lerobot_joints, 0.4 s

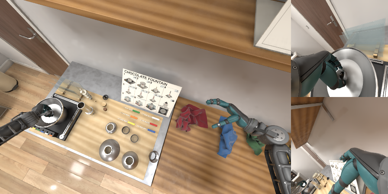R joints -38 37 27 116 117 -56 -4, 357 -309 425, -1 94 -34, 100 1 1, 96, tips 15 -12 123, 21 106 124, 4 106 125, -13 107 122. L joints 40 72 -91 66 25 -17 93, 435 660 154, 0 0 -100, -81 -58 0, 32, tips 16 -22 124, 23 -69 125, 6 -70 125, -10 -43 55. Torso joints 646. Base. Head 0 68. Camera 217 0 984, 37 0 -93, 0 -100 0
{"right_j1.pos": -38.5, "right_j2.pos": 37.1, "right_j3.pos": 27.4, "right_j4.pos": 116.4, "right_j5.pos": 117.2, "right_j6.pos": -56.3, "right_j7.pos": -4.1, "right_grip.pos": 100, "right_thumb_x.pos": 15.0, "right_thumb_y.pos": -12.0, "right_thumb_z.pos": 123.1, "right_index_x.pos": 21.1, "right_index_y.pos": 105.6, "right_index_z.pos": 124.2, "right_middle_x.pos": 4.0, "right_middle_y.pos": 106.3, "right_middle_z.pos": 125.3, "right_ring_x.pos": -12.5, "right_ring_y.pos": 106.7, "right_ring_z.pos": 121.6, "left_j1.pos": 40.2, "left_j2.pos": 71.9, "left_j3.pos": -91.5, "left_j4.pos": 66.4, "left_j5.pos": 25.3, "left_j6.pos": -16.6, "left_j7.pos": 93.1, "left_grip.pos": 34, "left_thumb_x.pos": 15.7, "left_thumb_y.pos": -21.9, "left_thumb_z.pos": 124.4, "left_index_x.pos": 23.4, "left_index_y.pos": -69.1, "left_index_z.pos": 125.4, "left_middle_x.pos": 5.8, "left_middle_y.pos": -69.8, "left_middle_z.pos": 125.4, "left_ring_x.pos": -9.9, "left_ring_y.pos": -42.8, "left_ring_z.pos": 55.3, "t1.pos": 645.6, "forward.pos": 0.0, "left.pos": 0.0, "turn_left.pos": 0.0, "pan.pos": -0.1, "tilt.pos": 68.2}

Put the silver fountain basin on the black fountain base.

{"right_j1.pos": -38.4, "right_j2.pos": 37.1, "right_j3.pos": 27.2, "right_j4.pos": 116.3, "right_j5.pos": 117.2, "right_j6.pos": -56.3, "right_j7.pos": -4.1, "right_grip.pos": 100, "right_thumb_x.pos": 14.9, "right_thumb_y.pos": -12.0, "right_thumb_z.pos": 123.1, "right_index_x.pos": 21.1, "right_index_y.pos": 105.6, "right_index_z.pos": 124.2, "right_middle_x.pos": 3.9, "right_middle_y.pos": 106.3, "right_middle_z.pos": 125.3, "right_ring_x.pos": -12.6, "right_ring_y.pos": 106.7, "right_ring_z.pos": 121.6, "left_j1.pos": 42.3, "left_j2.pos": 67.9, "left_j3.pos": -93.7, "left_j4.pos": 58.3, "left_j5.pos": 33.7, "left_j6.pos": -15.6, "left_j7.pos": 88.6, "left_grip.pos": 19, "left_thumb_x.pos": 18.3, "left_thumb_y.pos": -53.7, "left_thumb_z.pos": 113.4, "left_index_x.pos": 21.3, "left_index_y.pos": -52.9, "left_index_z.pos": 120.4, "left_middle_x.pos": 5.7, "left_middle_y.pos": -54.0, "left_middle_z.pos": 119.4, "left_ring_x.pos": -9.9, "left_ring_y.pos": -42.4, "left_ring_z.pos": 55.7, "t1.pos": 645.8, "forward.pos": 0.0, "left.pos": 0.0, "turn_left.pos": 0.0, "pan.pos": -0.3, "tilt.pos": 68.2}
